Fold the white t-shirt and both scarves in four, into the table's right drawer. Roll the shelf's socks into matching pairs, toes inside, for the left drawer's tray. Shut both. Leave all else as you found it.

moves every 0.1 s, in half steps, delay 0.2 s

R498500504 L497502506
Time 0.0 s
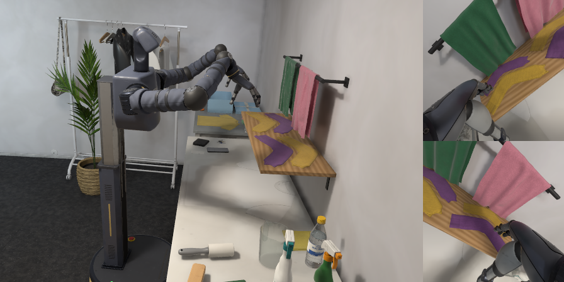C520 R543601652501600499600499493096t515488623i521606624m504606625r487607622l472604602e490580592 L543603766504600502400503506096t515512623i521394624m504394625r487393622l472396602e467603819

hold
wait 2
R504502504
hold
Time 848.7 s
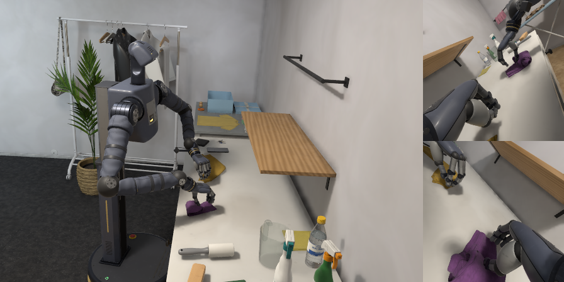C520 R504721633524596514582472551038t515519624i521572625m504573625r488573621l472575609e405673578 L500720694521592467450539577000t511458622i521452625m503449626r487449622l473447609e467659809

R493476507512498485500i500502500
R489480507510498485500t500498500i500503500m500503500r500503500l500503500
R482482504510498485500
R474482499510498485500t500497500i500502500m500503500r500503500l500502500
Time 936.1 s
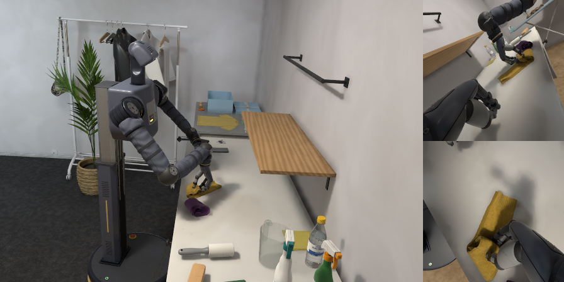C520 R494725674449582475574557536014t515532625i521561625m504561625r487561622l473562609e461676612 L500721741521592467450539577000t510458621i521452625m504449626r487449622l473447609e427649824

R506504505512500479500t501498500i500504501m500504500r500505500l500505500
R506504505510500481500
R506504505510500481500t500497500i500503500m500504500r500504500l500504500
R506504505510502479500t500497500i500503500
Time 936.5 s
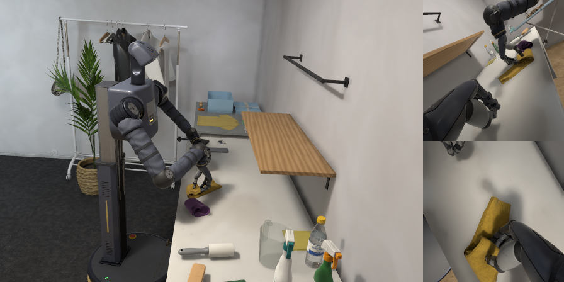C520 R495726675463591482582541540023t515528625i521566625m504566625r487566622l473569609e457678607 L500721741521592467450539577000t510458621i521452625m504449626r487449622l473447609e427649824

R504504504510502479500t500497500m500503500r500503500l500503500
R504504504512500477500t500496500i500503500m500503500r500503500l500503500
R506502505515500473500i500503500m500503500r500503500l500503500
R506502505515500471500t500496500i500504500m500504500r500504500l500504500
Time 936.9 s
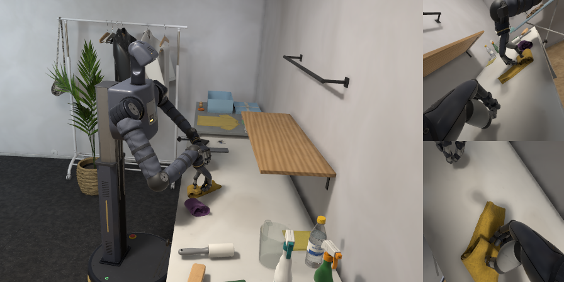C520 R497726676478597489587525542030t515524624i521569625m504570625r487570622l473572609e451679603 L500721741521592467450539577000t510458621i521452625m504449626r487449622l473447609e427649824

R504502504515500471500e442492440
R502502504515500471500t500496500i500504500m500504500r500504500l500504500
R500502502513500471500
R500502502513500473500t501496500i500503500m500503500r500503500l500503500
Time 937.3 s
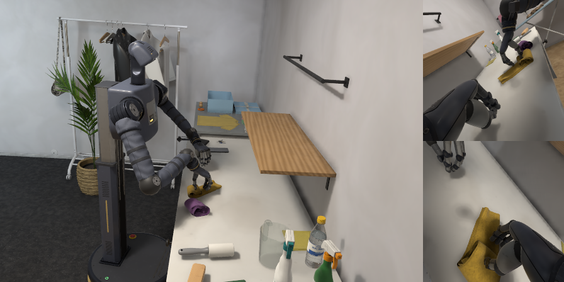C520 R499726677499600500590501544038t514520624i521573626m504574625r487574622l472576609e442681597 L500721741521592467450539577000t510458621i521452625m504449626r487449622l473447609e427649824

R498498502512500475500t501496500i500502500m500502500l500502500
R498494500510500479500
R498488502508500485500t501497500i500501500m500501500r500501500l500501500
R498480502507500487500i500501500
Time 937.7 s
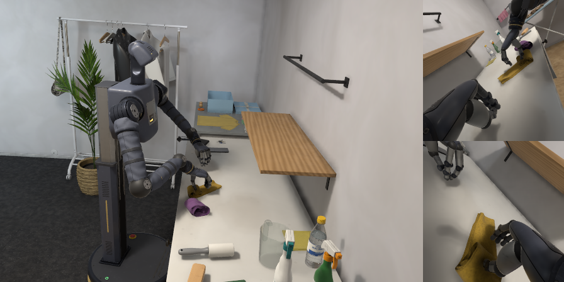C520 R499724677519598509588479543046t515516624i521577626m504577625r487577622l472580609e432683594 L500721741521592467450539577000t510458621i521452625m504449626r487449622l473447609e427649824

R498474502507500487500t500499500i500501500m500501500l500501500
R498472502507500487500t500501500
R496474500505502486500i500501500m500501500r501501500
R494478499505504486500
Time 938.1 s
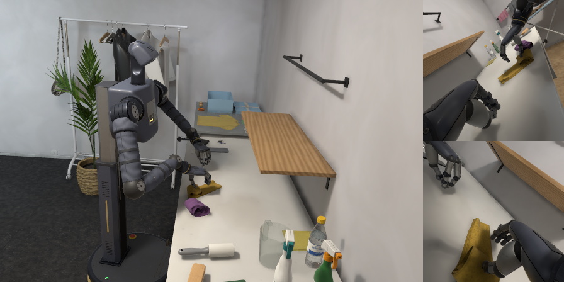C520 R499719677529595514585468542049t516514624i521578625m504578625r487578622l472580609e428683592 L500721741521592467450539577000t510458621i521452625m504449626r487449622l473447609e427649824

R488484497508506485500t499500500i500501500m500501500r500502500l500501500
R481488490508508483500i500501500
R471488485506510482500t500499500i500501500m500501500l500502500e421482462
R466490483506512482500t500499500i500501500l500501500e415478464
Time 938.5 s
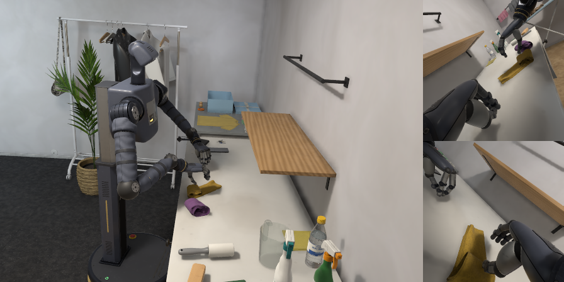C520 R497714676540590518582456537049t515515624i521579625m504579625r488579622l472581609e419684592 L500721741521592467450539577000t510458621i521452625m504449626r487449622l473447609e427649824

R464492482508512483500i500501500m500501500r500501500l500501500
R464496482508512483500t500499500i500501500
R466500483506510482500t500499500i500502500m500501500r500501500l500501500
R467504485506506484500m500501500r500501500
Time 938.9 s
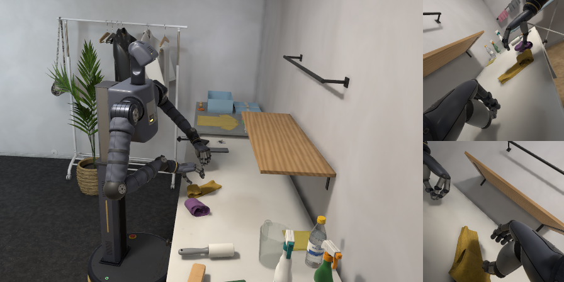C520 R490711672552583518578444528051t515514624i521580625m504580625r487580622l472582609e403683591 L500721741521592467450539577000t510458621i521452625m504449626r487449622l473447609e427649824

R469508487506504484500t500498500m500502500r500502500l500501500
R471514487506502482500m500501500r500501500
R471518487506500482500i500501500m500501500r500501500l500501500
R469522489506500484500m500501500
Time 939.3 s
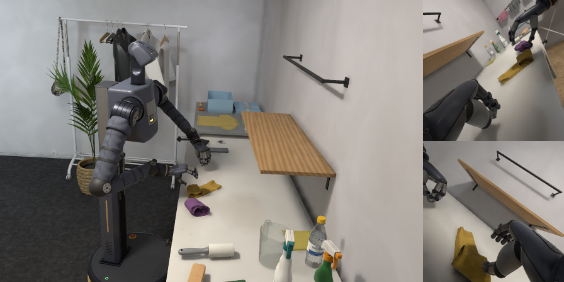C520 R483711668563575520572434522054t515513625i521581625m504581625r487582622l472584609e389681591 L500721741521592467450539577000t510458621i521452625m504449626r487449622l473447609e427649824

R471524491503500486500
R482516494503500490500
hold
hold
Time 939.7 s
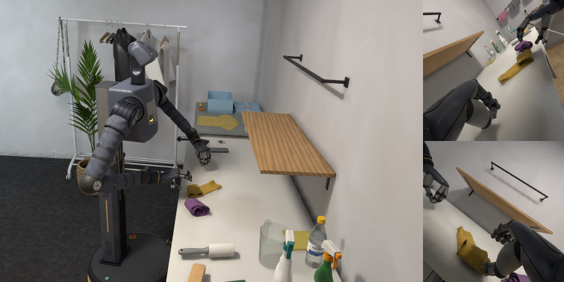C520 R476715665571567522564426520055t515512625i521582625m504582625r487582622l472584609e384677590 L500721741521592467450539577000t510458621i521452625m504449626r487449622l473447609e427649824

hold
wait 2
R502500504
R504500504
hold
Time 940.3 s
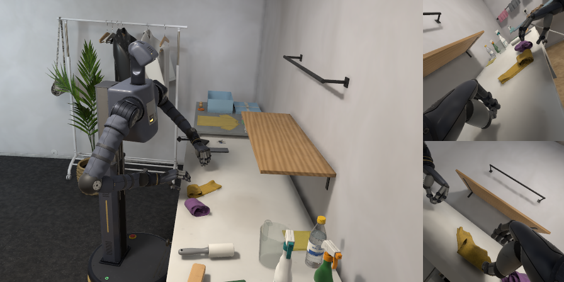C520 R476715665571566523563425520055t515512625i521582625m504582625r487582622l472584609e384677590 L500721741521592467450539577000t510458621i521452625m504449626r487449622l473447609e427649824

hold
hold
R505512513498506500500
R510522521498512500500
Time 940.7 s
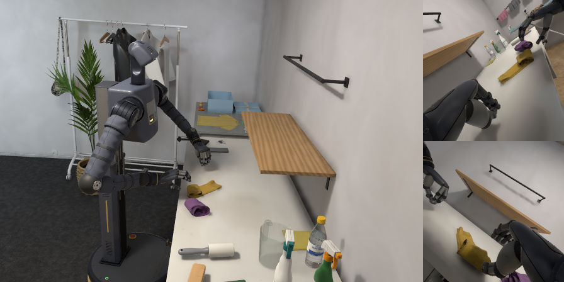C520 R476715665571566523563425520055t515512625i521582625m504582625r487582622l472584609e384678590 L500721741521592467450539577000t510458621i521452625m504449626r487449622l473447609e427649824

R510526525500514500500
R510524521500514500500
R510522517500516500500
R509520515500514500500t500501500r500499500l501499500
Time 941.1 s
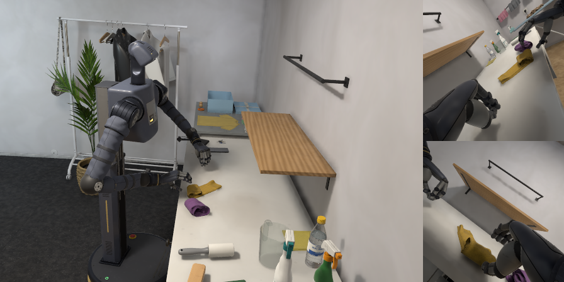C520 R478720669573566516565425514055t515512625i521582625m504582625r487582622l472584609e383683599 L500721741521592467450539577000t510458621i521452625m504449626r487449622l473447609e427649824

R509518511500510502500i500499500m500499500
R509516507498508502500t500502500i500497500m500497500r500498500l500497500
R510512503t500508500i500496500m500498500l500498500
R508512503t500503500m500497500r500497500
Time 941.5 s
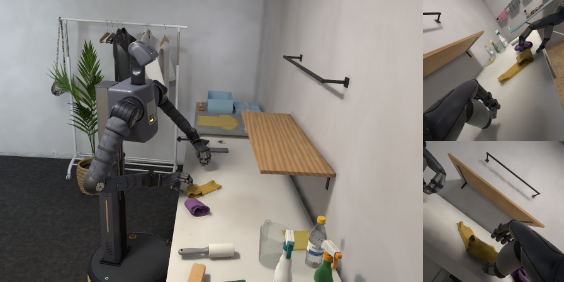C520 R480723670574566510566425509054t515513625i521581625m504581625r487581622l473583609e383687606 L500721741521592467450539577000t510458621i521452625m504449626r487449622l473447609e427649824

R506510503t500507499i500496499r500497500l500498500
R506508505t501517497i499490499m500493499r500495500l500496500
R504508504t500501500i500499500m500499500
R502508502t501510498i500494499m500496499r500496500l500495500
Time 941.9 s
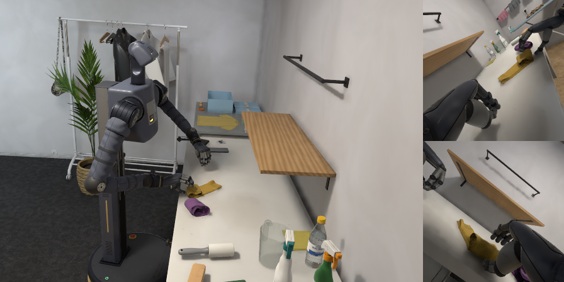C520 R481725670574566509566425509040t515522624i521575625m504578625r487578622l472580609e384688607 L500721741521592467450539577000t510458621i521452625m504449626r487449622l473447609e427649824

R502506502t499494501i500501500m500498500l500498500
R502506502t500504500i500497500m500498500r500496500l500496500
R502506502t501515496i500492499m500496499
R502506502t500500501i500497501m500496501r500496500l500496500
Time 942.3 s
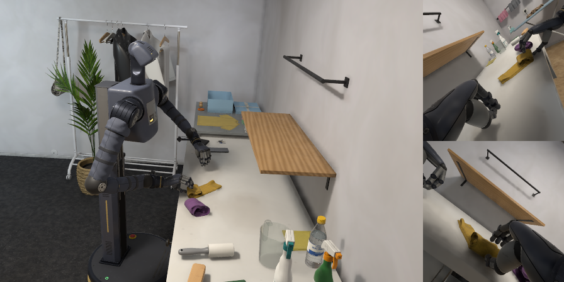C520 R482726670574567509566425509033t515525624i521572625m504574625r487573622l472576609e384688607 L500721741521592467450539577000t510458621i521452625m504449626r487449622l473447609e427649824

R504506502r500497500l500497500
R504506502t499493503i500500501m500497501r500496500l500496500
R502508502t500501500m500499500r500494500l500494500
R502508502t502520494i500489497m500495498
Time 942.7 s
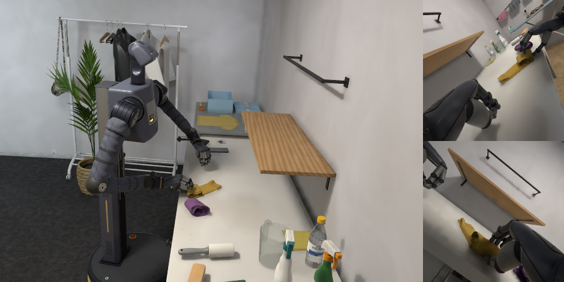C520 R482726670574567509566425509028t515526624i521569626m504570626r487569622l472571610e385688607 L500721741521592467450539577000t510458621i521452625m504449626r487449622l473447609e427649824

R502506502t504534486i499482494m500490497r500495500l500495500
R504506502t504536482i499480492m501489496
Rt503526486i499483494m501491497r500497500l500497500
R504506504t504525487
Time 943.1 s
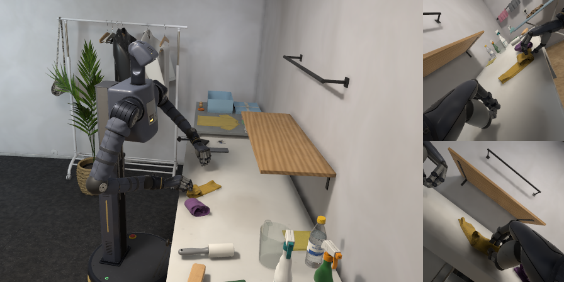C520 R483727670574567509566425509005t516543620i520562624m504564624r487563622l472565610e385688607 L500721741521592467450539577000t510458621i521452625m504449626r487449622l473447609e427649824

R502506504500500500500i500481493m500492497r500497500l500498500
R502506502t504526486i500479492m500491497r500497500l500497500
R504508502m500490497r500497500
Rt504526485i499478492r500497499
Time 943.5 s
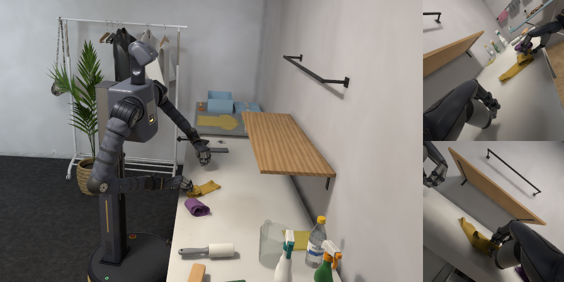C520 R483728671574566509566425508004t516544620i521563625m504563624r487561622l472562610e386689607 L500721741521592467450539577000t510458621i521452625m504449626r487449622l473447609e427649824

Rt504527485m500490497l500498500
R502504502i499477491m500490496r500497499
Rt504528484m500489496l501498500
Ri498476491r501497500
R502504502l500499500
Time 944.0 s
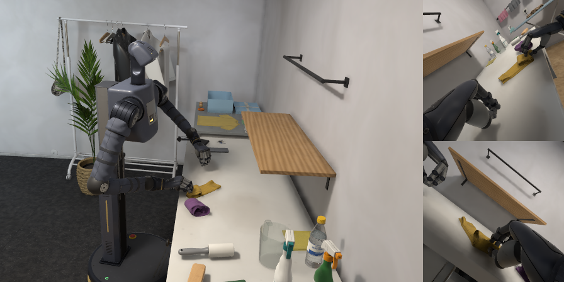C520 R483729671574566509566425509003t517544621i523562625m504562624r487559622l472559610e386689608 L500721741521592467450539577000t510458621i521452625m504449626r487449622l473447609e427649824

Rt503529483i497476490m501489496l500499500
Rt504530483i501475490r500497500l500498500
Rm501489496
hold
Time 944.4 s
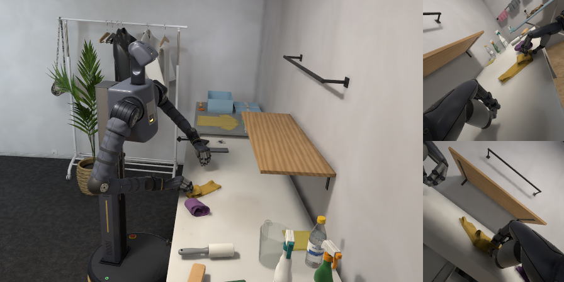C520 R483729671574566509566425509003t514544621i515561625m504561625r488557622l472558610e386689608 L500721741521592467450539577000t510458621i521452625m504449626r487449622l473447609e427649824

Rt506531482m501489495r500497499l500499500
Rm501488495
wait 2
Rt506532482i504475490
R498502500500500502500l500499500
R492500495499496508500i503474489
R489498493499494512500m501488495r500497499
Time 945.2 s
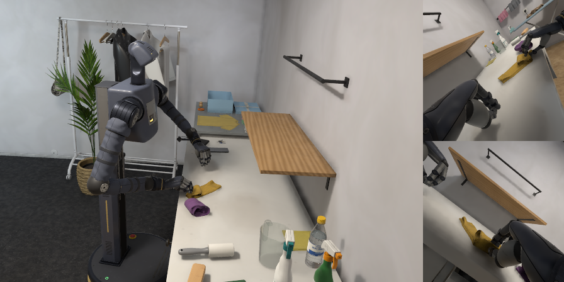C520 R483729670574567509566425509002t517544622i521562626m504560625r487556622l472556610e386689607 L500721741521592467450539577000t510458621i521452625m504449626r487449622l473447609e427649824

R487494491497494514500t503532481
R487492493497494514500i502473489
R491492493497494512500
R493492493496494516500l500499500
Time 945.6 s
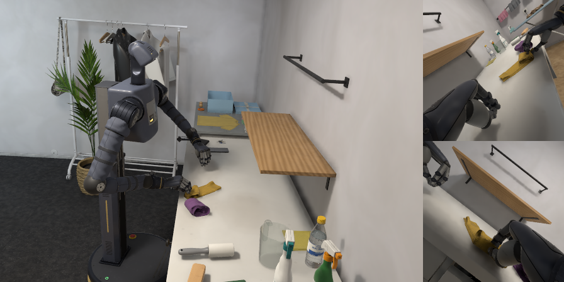C520 R480727668567573511572432513002t516544622i518562626m504560625r487554622l472555610e383686603 L500721741521592467450539577000t510458621i521452625m504449626r487449622l473447609e427649824

R493490491496492522500t503533480m500488494
R495486491494492525500t502534480r501498500
R499484492491492527500
R499484494491492529500m501488495
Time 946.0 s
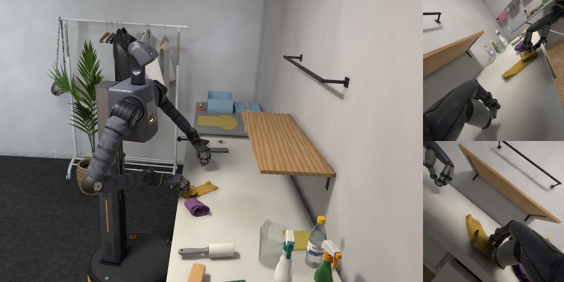C520 R478725666555583512581444519002t519543623i525560626m504559625r487554622l472554610e384683598 L500721741521592467450539577000t510458621i521452625m504449626r487449622l473447609e427649824

R499486494491490531500
R500486496491490531500i495474488l500499500
R504486500491492531500t502535479
R508486505489492531500r500499500
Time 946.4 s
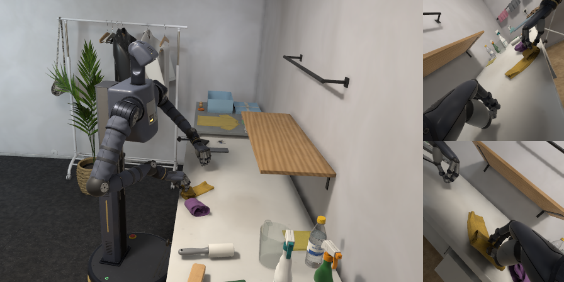C520 R477722664534593510589464529001t519543623i524560626m505558625r488553622l472554610e395681590 L500721741521592467450539577000t510458621i521452625m504449626r487449622l473447609e427649824

R511486509489490529500m500489495e566474458
R515486512489490529500e568476464
R521488512487490529500
R523488514487488529500
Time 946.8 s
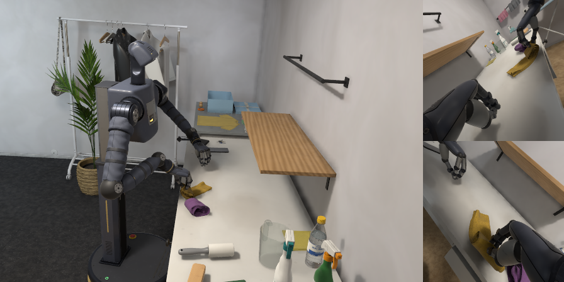C520 R478718665513599504592487537001t518543623i521560626m504557625r488552622l472553610e411682588 L500721741521592467450539577000t510458621i521452625m504449626r487449622l473447609e427649824

R523490514487488531500
R525494514487490529500
R525500514487490527500
R523502516485490527500
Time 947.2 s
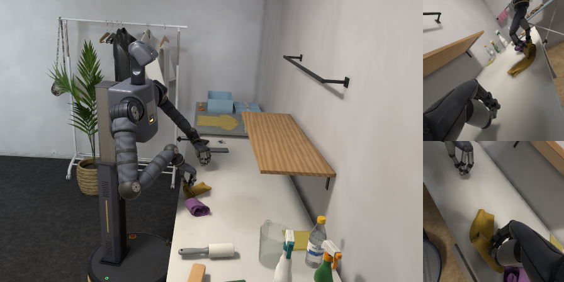C520 R482716667491599495589510545001t518543623i520560626m504557625r488552622l472553610e429683593 L500721741521592468450539577000t510458621i521452625m504449626r487449622l473447609e427649824

R523504516486490525500i499473488
R524506518486490523500
R524506518484490523500
R524506518484490523500
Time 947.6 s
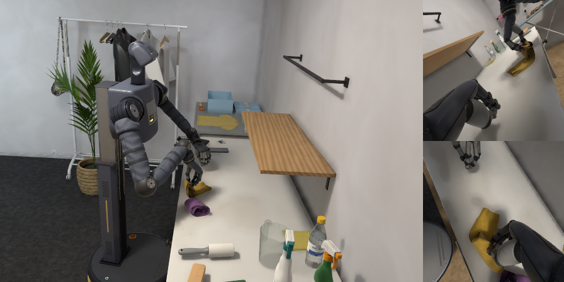C520 R486716669474595483581531549000t518543623i521560626m504557625r488552622l472553610e444682601 L500721741521592468450539577000t510458621i521452625m504449626r487449622l473447609e427649824

R524506518486488523500
R525508516486488523500
R523508516486490523500
R521508516486492521500
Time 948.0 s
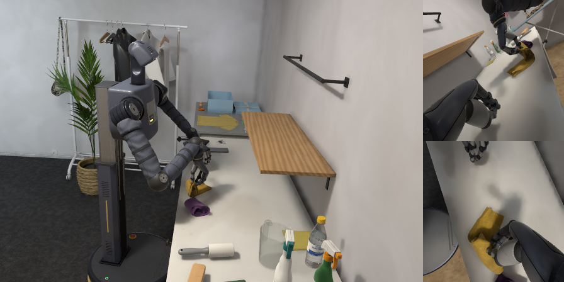C520 R490716672461587470570550551000t519543623i521560626m504556625r488552622l472553610e456680611 L500721741521592468450539577000t510458621i521452625m504449626r487449622l473447609e427649824

R521510516488492517500
R519514516489490513500e518484496
R517518514489490513500e523476490
R517520514489492513500e525472488
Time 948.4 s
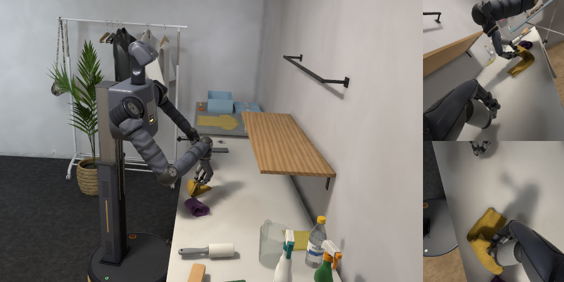C520 R494718674452578459559563550000t519543623i521560626m504556625r488552622l472553610e464677619 L500721741521592468450539577000t510458621i521452625m504449626r487449622l473447609e427649824

R517520514489492513500e525472488
R513520513489492511500e521476488
R511520511491494509500e513482487
R509520507493496507500e506488482
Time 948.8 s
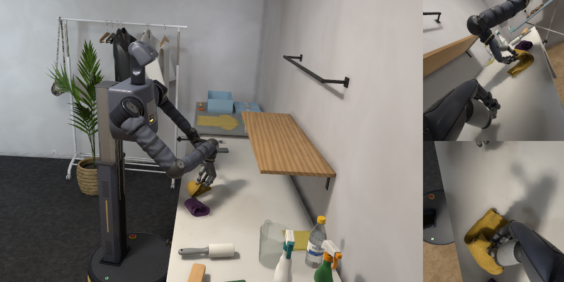C520 R497721676448569450550573548000t519543623i521560626m504556625r488552622l472553610e472671625 L500721741521592467450539577000t510458621i521452625m504449626r487449622l473447609e427649824

R506520505e501492474
R506520505e497496468
R504516504500500500500
R504510504
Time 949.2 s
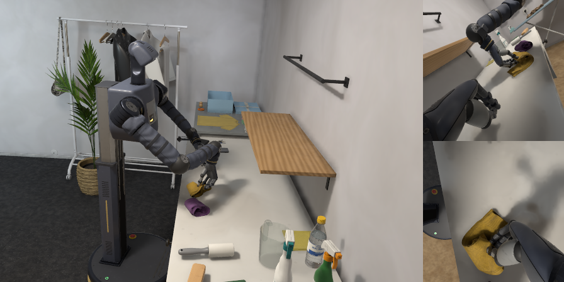C520 R498724676447565446546576546000t519543623i521560626m504556625r488552622l472553610e474668627 L500721741521592467450539577000t510458621i521452625m504449626r487449622l473447609e427649824

hold
hold
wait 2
R502506502498500502500
hold
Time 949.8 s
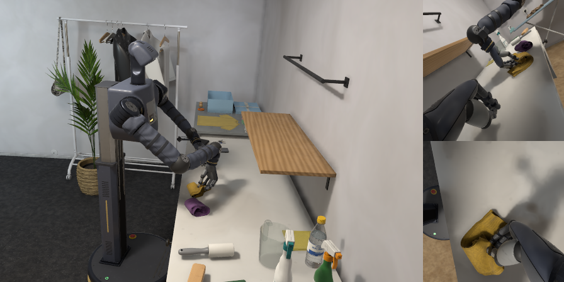C520 R498725677447565447546576546000t519543623i521560626m504556625r488552622l472553610e474668628 L500721741521592467450539577000t510458621i521452625m504449626r487449622l473447609e427649824

hold
hold
R499500508500498500500
R497496512500496500500
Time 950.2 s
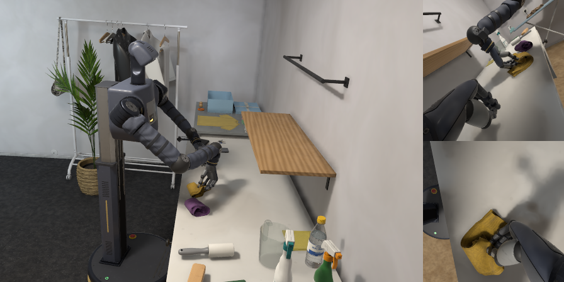C520 R498725676446565446546576546000t519543623i521560626m504556625r488552622l472553610e475668628 L500721741521592467450539577000t510458621i521452625m504449626r487449622l473447609e427649824

R495496514500496500500
R495498514500496500500
R495502514500496500500
R493506513500496500500
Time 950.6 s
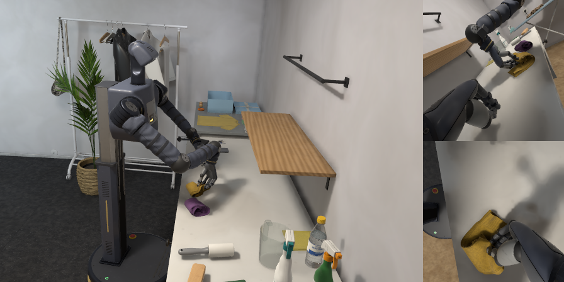C520 R497724678448565445545576547000t519543623i521560626m504556624r488552622l472553610e475668629 L500721741521592467450539577000t510458621i521452625m504449626r487449622l473447609e427649824

R493510513500496500500
R495510514500496500500
R497508512504498498500t500526487i498479492m500493497r500501500l500501500
R499506510509498493500t497508497i499490496m500498499r500504500l500505500
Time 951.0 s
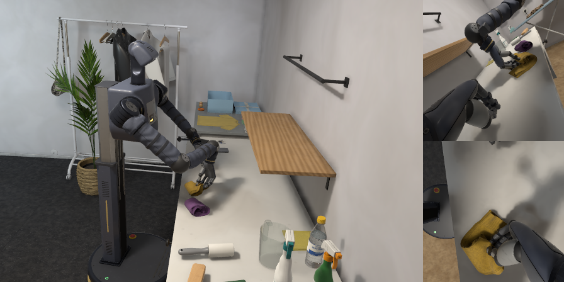C520 R495725681450565443543576549000t519543623i521560626m504556624r488552622l472553610e474669631 L500721741521592467450539577000t510458621i521452625m504449626r487449622l473447609e427649824

R503504508513500489500t496494501i501497499m500502501r500506500
R503504506515500487500t497491502i503499499m501504501r500507500l499507500
R503504506517500486500t497490501i501501499m501505501r500506500l500506500
R505502507517500486500t498491500i500503499m500504500r500504500l500505500
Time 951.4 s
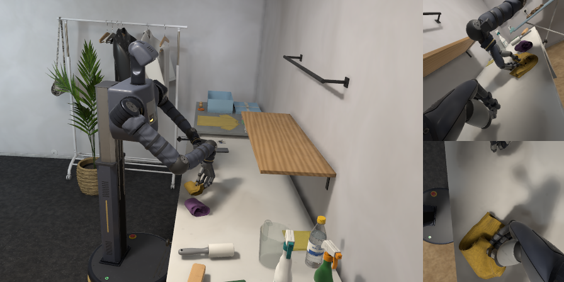C520 R496725682455573449548568555005t516538624i521558626m504558625r488557622l472558609e473670627 L500721741521592467450539577000t510458621i521452625m504449626r487449622l473447609e427649824

R505502507517500486500t499494500i500504500m500503500r500504500l501504500
R505502507517500486500t500497500i500504501m500503500r500504500l501504500
R503504506517500486500i500503501m500503500r500504500l500504500
R506504505517500486500t501498500i500504500m500504500r500504500l500504500
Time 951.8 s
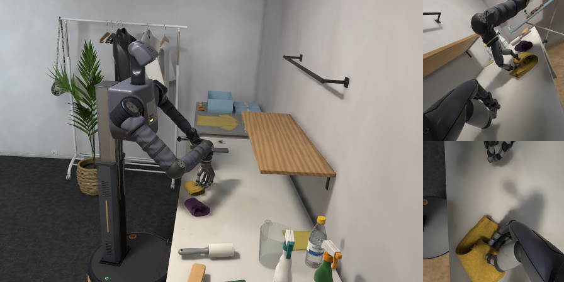C520 R497726684464584459555554563018t514529624i521562625m504562626r488563622l472564610e469672620 L500721741521592467450539577000t510458621i521452625m504449626r487449622l473447609e427649824

R505504507517500486500
R503504506517500486500t500497500i500503500m500503500r500503500l500503500
R503504506517500486500t500497500i500503500m500503500r500503500l500503500
R503504506517500486500t500497500i500503500m500503500r500503500l500504500
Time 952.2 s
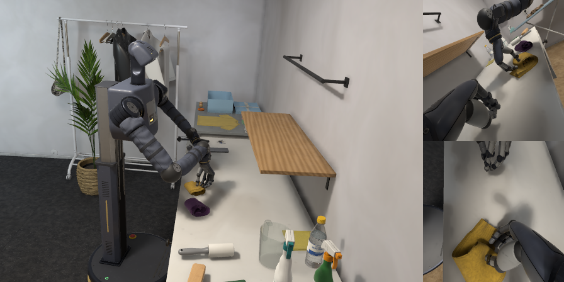C520 R498726685474592471560539570024t515527624i521566625m504566626r488567622l472568610e465674614 L500721741521592467450539577000t510458621i521452625m504449626r487449622l473447609e427649824

R503504506518500484500t500497500i500503500m500503500r500503500
R506504505520500482500t500497500i500503500m500503500r500503500l500503500
R505504507522500482500t500496500i500504500m500504500r500504500l500503500
R503502506524500480500t500496500l500503500
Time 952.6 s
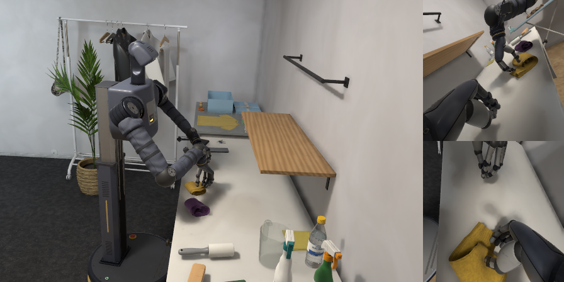C520 R499726686486598484564522574031t515524624i521570625m504570626r488570622l472572610e459676608 L500721741521592467450539577000t510458621i521452625m504449626r487449622l473447609e427649824

R504502504524500480500t500494500i500504500m500504500r500504500l500504500
R502502504524500480500t501495500i500503500
R500502502524500480500t501494500i500504500m500504500r500504500l500504500
R500502502524500480500t501495500l500503500
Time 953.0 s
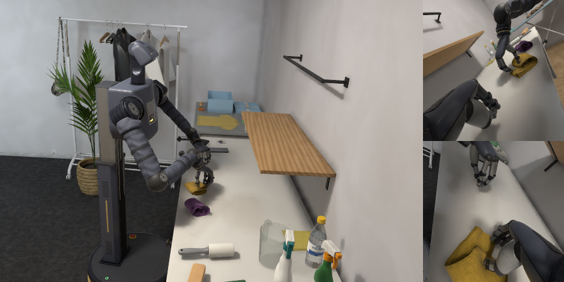C520 R500726687501600501565499576042t515518624i521574625m504574626r488575622l472577610e450679601 L500721741521592467450539577000t510458621i521452625m504449626r487449622l473447609e427649824

R498500500520500482500
R498498500517500486500i500501500m500501500r500501500
R498492500515500489500l500501500
R500484502511500491500i500501500m500501500r500501500e469480451
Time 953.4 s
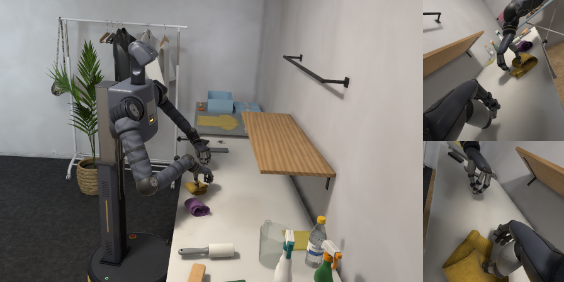C520 R500724687514598516564478574049t515513624i521577625m504577626r488577622l472579610e441681596 L500721741521592467450539577000t510458621i521452625m504449626r487449622l473447609e427649824

R498478500509500491500t500501500e472478453
R498472502511500491500e470480453
R498472500511500493500t499502500
R498474500511502491500i500501500m500501500r500501500l500501500
